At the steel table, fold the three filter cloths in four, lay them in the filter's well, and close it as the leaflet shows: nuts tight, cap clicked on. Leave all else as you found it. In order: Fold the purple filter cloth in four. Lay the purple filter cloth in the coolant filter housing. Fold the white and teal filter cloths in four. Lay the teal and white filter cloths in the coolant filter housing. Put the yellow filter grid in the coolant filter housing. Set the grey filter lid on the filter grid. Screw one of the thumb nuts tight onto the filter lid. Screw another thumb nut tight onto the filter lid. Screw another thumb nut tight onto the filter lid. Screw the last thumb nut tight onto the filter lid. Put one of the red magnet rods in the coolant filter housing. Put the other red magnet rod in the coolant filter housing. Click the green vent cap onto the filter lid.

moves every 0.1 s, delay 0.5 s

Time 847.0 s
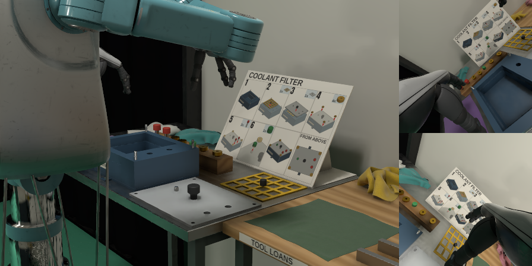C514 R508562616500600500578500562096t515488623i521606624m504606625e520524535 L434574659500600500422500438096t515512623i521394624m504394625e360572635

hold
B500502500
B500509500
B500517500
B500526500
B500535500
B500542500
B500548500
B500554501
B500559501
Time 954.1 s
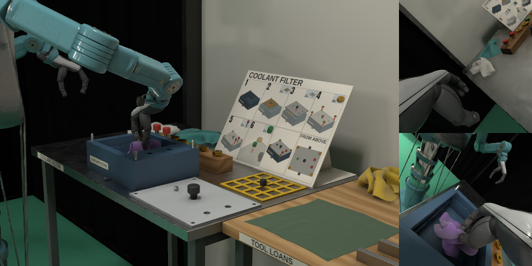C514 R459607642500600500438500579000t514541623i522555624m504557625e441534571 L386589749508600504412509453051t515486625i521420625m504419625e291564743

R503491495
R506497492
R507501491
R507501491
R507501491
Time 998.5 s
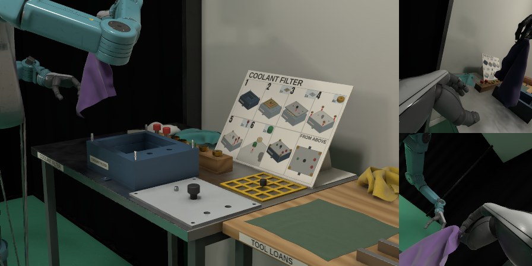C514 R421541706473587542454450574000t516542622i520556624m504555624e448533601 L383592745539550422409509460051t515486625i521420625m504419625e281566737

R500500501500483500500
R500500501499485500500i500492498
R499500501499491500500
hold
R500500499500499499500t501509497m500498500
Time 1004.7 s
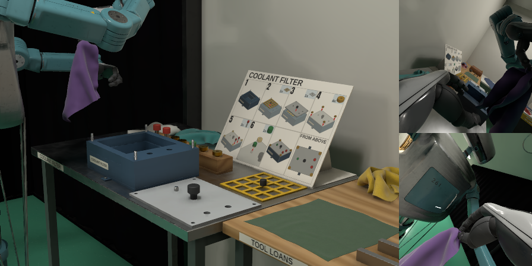C514 R408539700453588501412453502000t516542623i521555625m505553624e441528636 L415576724484526405401500517059t515490625i521416625m504416625e338555741

hold
hold
hold
hold
L501503488t500499500i500501500m500501500
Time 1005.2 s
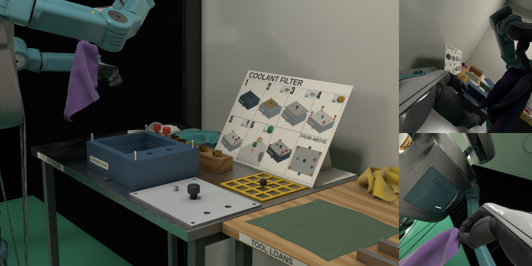C514 R408539700453588501412453502000t516542623i521555625m505553624e441528636 L415576724484526405401500517059t515490625i521416625m504416625e338555741

L503506475501500500500t500498500i500502500
R500500500 L503508469t501492500i500505500m500502500
L502508470t500496500m500504500
L500507476t500496500i500505500m500505500
L498505481t500496500i500505500m500505500
L497505484i500505500m500505500
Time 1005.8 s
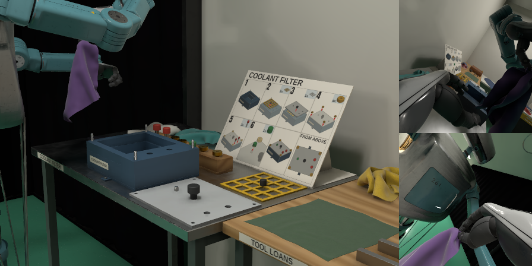C514 R408539700453588501412453502000t516542623i521555625m505553624e441528636 L415576722484526405401500517059t515490625i521416625m504416625e337556740

L497505484t500496500i500505500m500505500
L497504483t500496500m500505500
L497504484t500497499i500503500m500501500
L498503491t500491498i500506499m500502499e495503499
L499501497t500498500i500501500m500501500e498500502
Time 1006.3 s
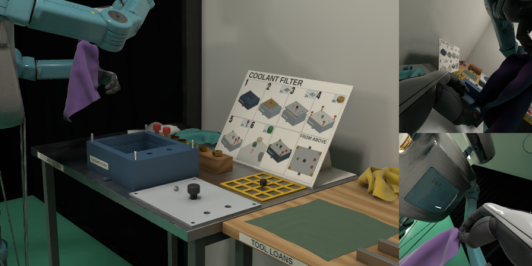C514 R408539700453588501412453502000t516542623i521555625m505553624e441528636 L416580708484527405401500517047t515484625i521423625m504421625e333563735

Lt500495500i500503500m500502500
Lt500501501i500499501
Li500501500m500500501
Lt500496499i500504499m500502500
Lt500498500i500503500m500504500
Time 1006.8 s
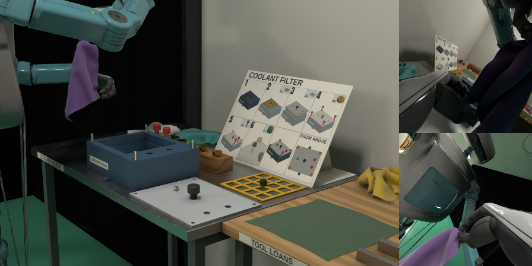C514 R408539700453588501412453502000t516542623i521555625m505553624e441528636 L415582700484527405401500517035t516478624i521429625m504426625e330566732

Lt500497500i500502500m500501500
Lt500492498i500505499m500502499
Lt499498500i500502500m500504500
Lt500499500m500502500
Lt500497500i500503500m500502500
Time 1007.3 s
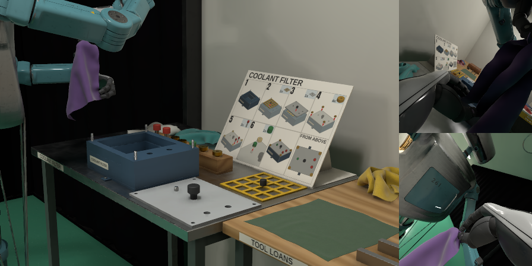C514 R408539700453588501412453502000t516542623i521555625m505553624e441528636 L415582700484527405401500517030t515475624i521431625m504428625e330566732

Lt500501501i500500501m500502500
Lt500498500i500502500
Lt500501500
hold
Lt500494499i500505499m500501500
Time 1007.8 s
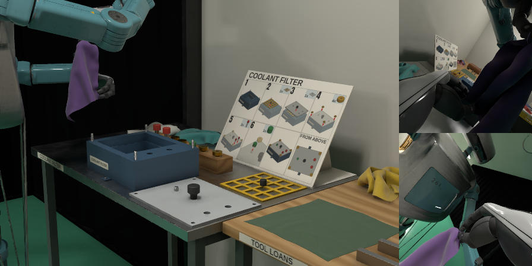C514 R408539700453588501412453502000t516542623i521555625m505553624e441528636 L415582700484527405401500517020t515470624i521436625m504433625e330566732

Lt501489497i500508498m500503499
Lt501486496i499509497m500504498
Lt500501501i500499501m500504500
Lt499506503
Lm500502502
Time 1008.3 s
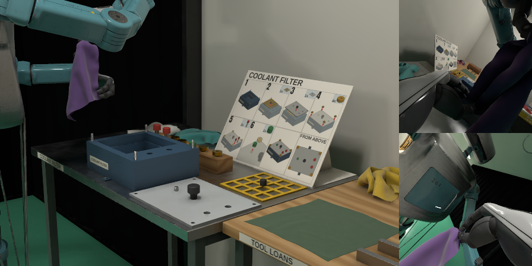C514 R408539700453588501412453502000t516542623i521555625m505553624e441528636 L415582700484527405401500517017t515469624i521438625m504435625e330566732

Lt500498500i500502499m499500500
Lt501489497i500508498m500503499
Lt502484495i499511497m500504498
hold
Li499508497m500503499
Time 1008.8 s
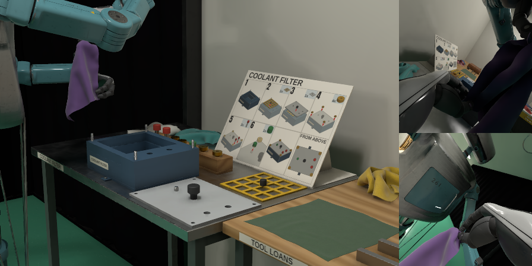C514 R408539700453588501412453502000t516542623i521555625m505553624e441528636 L415582700484527405401500517007t516463623i521442625m504439625e330566732

Lt501489496m500503499
Li500508497
hold
Li500509497
hold
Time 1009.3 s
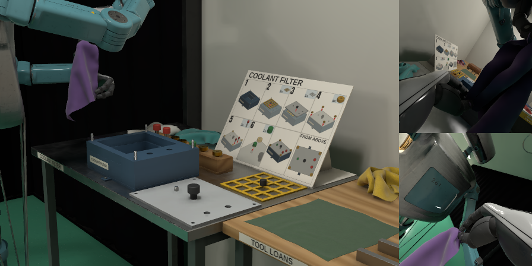C514 R408539700453588501412453502000t516542623i521555625m505553624e441528636 L415582700484527405401500517001t516459623i521445625m504442624e330566732

Lt501488496
hold
Lm500503499
hold
hold
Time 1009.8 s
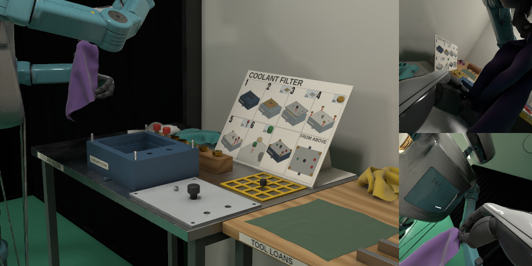C514 R408539700453588501412453502000t516542623i521555625m505553624e441528636 L415582700484527405401500517000t516459623i521445625m504443624e330566732

Li499510496
hold
hold
hold
R501500500500501500500 L500500501500499500500t501487495
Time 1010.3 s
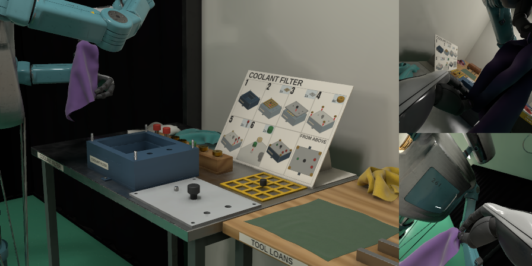C514 R408539700453588501412453502000t516542623i521555625m505553624e441528636 L415582700484527405401500517000t516459623i521445625m504443624e330566732

R504502498500505499500 L495499507503497499500
R507504496499509498500 L490499514506494498500
R508505495499511498500 L488498518507492498500
R509505495500512498500e509502477 L487498518507492498500
R509505495500512497500 L488498518508492498500
R509504495500511497500 L488498518508492497500
R509505495499511498500 L488498518507493497500
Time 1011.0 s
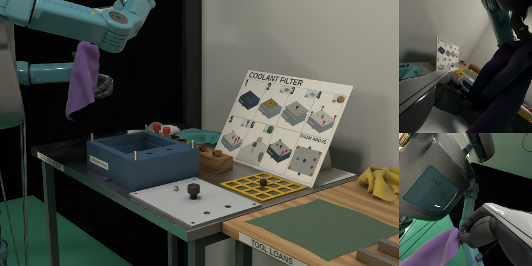C514 R409540699454589503412454507000t516542623i521555625m505553624e441528635 L414582702487529405401500514000t516459623i521445625m504443624e328567733

R509505496499512498500 L488498518507493498500
R509508496499512498500 L491495516510491499500
R510511496499512497500 L493492513513490500500
R511513497498513496500 L495490512514489501500
R511513497498513496500 L495490512514489501500
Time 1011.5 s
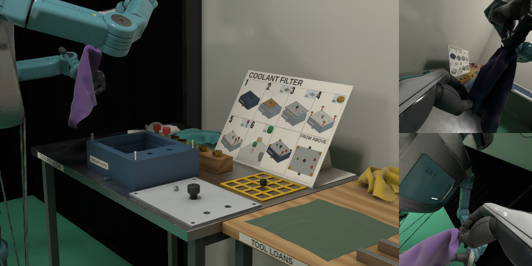C514 R414542697459591511413458524000t516542623i521555625m505553624e446530624 L408581711501542409400503500000t516459623i521445625m504443624e314568738

R511513497498513497500 L495489512514489501500
R511513497498513497500 L496489511514490501500
R511513497498513496500 L496490511514490501500
R511513497498513496500 L496490511514489501500
R509513498497513497500 L498490508514489502500
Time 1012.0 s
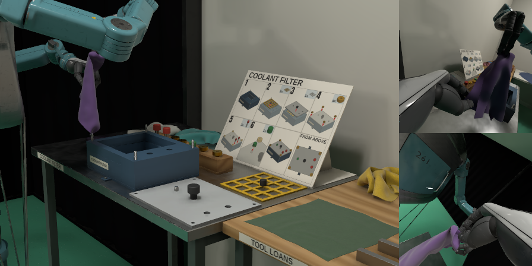C514 R420548696469593517419464547000t516542623i521555625m505553624e447532613 L404578720518561423402506482000t516459623i521445625m504443624e302565743

R507513500497513498500 L501490504514490504500
R506512502497513498500 L502490502515491505500
R507512502496513498500e501496491 L503490502515491505500
R506513502496513497500 L502490502515490505500
R506512502497514497500 L502490502515490504500
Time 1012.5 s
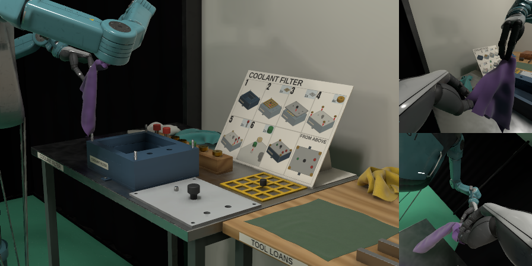C514 R426555694479596520431471566000t516542623i521555625m505553624e448533603 L402573727529579446407511465000t516459623i521445625m504443624e296562747

R506512502497514498500 L502491502515491504500
R506512502497512498500 L503491501513492504500
R504507501499508498500 L502494501508494503500
R501503500500503499500
hold
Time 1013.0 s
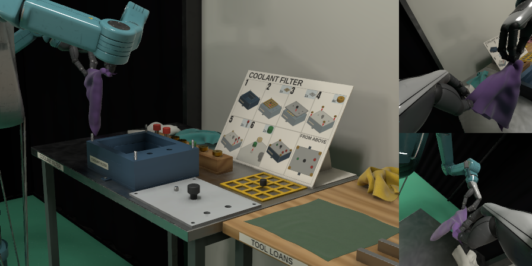C514 R430562695488598517448479583000t516542623i521555625m505553624e448532599 L403569730529592475413514452000t516459623i521445625m504443624e303561747

hold
hold
hold
hold
hold
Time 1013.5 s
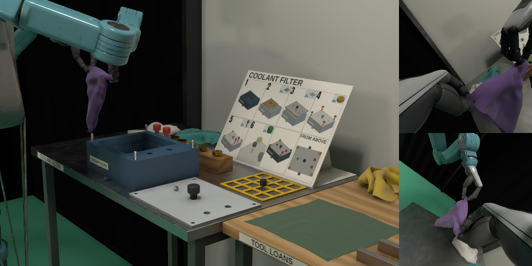C514 R432566696493598516461482590000t516542623i521555625m505553624e448533596 L404566731526596492418518445000t516459623i521445625m504443624e312561747

hold
hold
hold
hold
hold
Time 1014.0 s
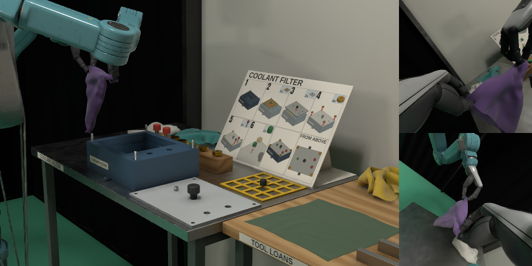C514 R432566696493598516460482590000t516542623i521555625m505553624e448533597 L404566731526596492418518446000t516459623i521445625m504443624e312561747

hold
hold
hold
R518500512499500500500 L516500514
R528500518 L525500523
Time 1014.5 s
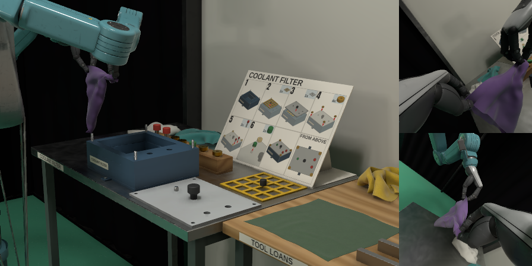C514 R432566696493598516460482590000t516542623i521555625m505553624e448533597 L404566731526596492418518446000t516459623i521445625m504443624e312561747

R497500495 L495500499e495499503
R455500464 L454500465e473508498
R471498476 L470499476501500500500
R524499519 L524499519
R541502534 L542502533
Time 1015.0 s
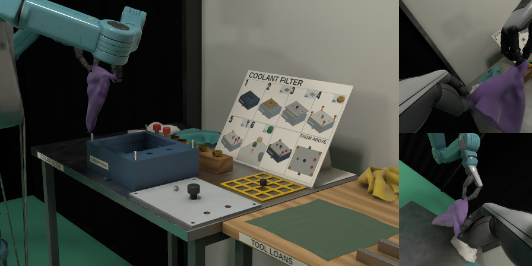C514 R436566699493599516460483590000t516542623i521555625m505553624e448533599 L407566734526596492418518446000t516459623i521445625m504443624e314560747

R508503508 L509502508
R480498484 L480498484
R481496484 L481497485
L496500497
hold
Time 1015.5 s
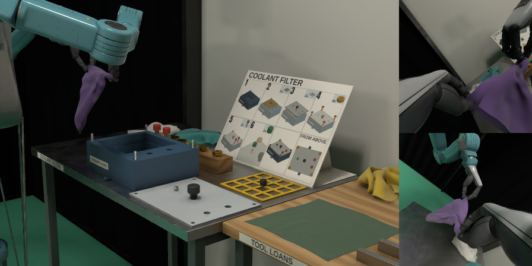C514 R435566697493599516461483590000t516542623i521555625m505553624e448533597 L406566734526596493418518446000t516459623i521445625m504443624e312560747

hold
hold
hold
hold
hold
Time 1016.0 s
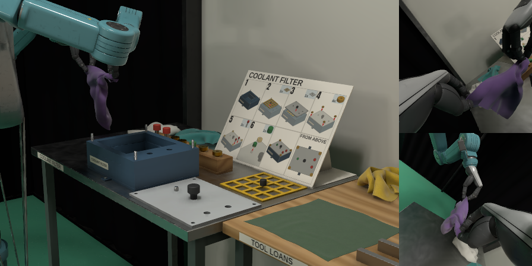C514 R432566695493599515460483590000t516542623i521555625m505553624e448533596 L403566732525596493418518446000t516459623i521445625m504443624e312560747

R501501500 L500501501
hold
hold
L501500500
hold
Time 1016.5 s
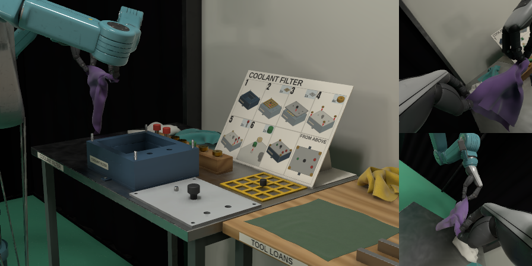C514 R432566695493599515460483590000t516542623i521555625m505553624e448533596 L403566732525596493418517446000t516459623i521445625m504443624e312560747

R500500500
hold
hold
hold
hold
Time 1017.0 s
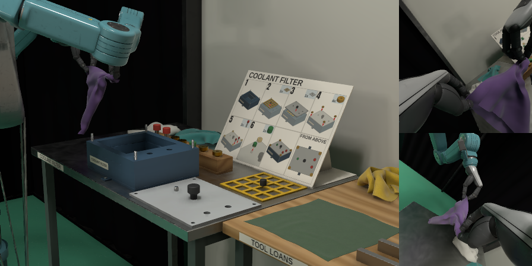C514 R432566695493599515460483590000t516542623i521555625m505553624e448533597 L403566732525596493418517446000t516459623i521445625m504443624e312560747

hold
hold
hold
hold
hold
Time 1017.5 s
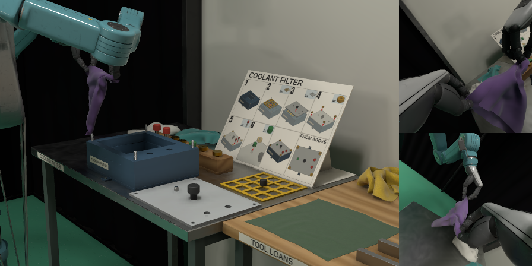C514 R432566695493599515460483590000t516542623i521555625m505553624e448533597 L403566732525596493418518446000t516459623i521445625m504443624e312560747

hold
hold
hold
hold
hold
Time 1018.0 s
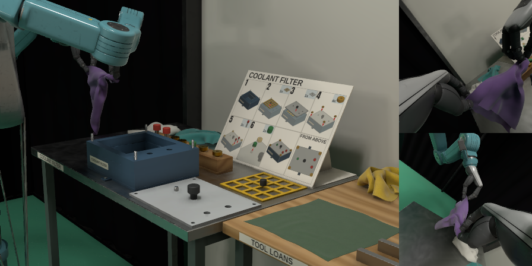C514 R432566695493599515460483590000t516542623i521555625m505553624e448533597 L403566732525596493418518446000t516459623i521445625m504443624e312560747

hold
hold
hold
hold
hold
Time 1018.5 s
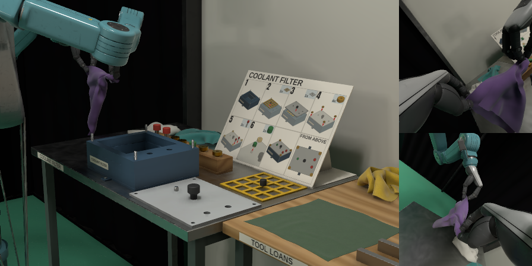C514 R432566695493599515460483590000t516542623i521555625m505553624e448533597 L403566732525596493418518446000t516459623i521445625m504443624e312560747

hold
hold
hold
hold
hold
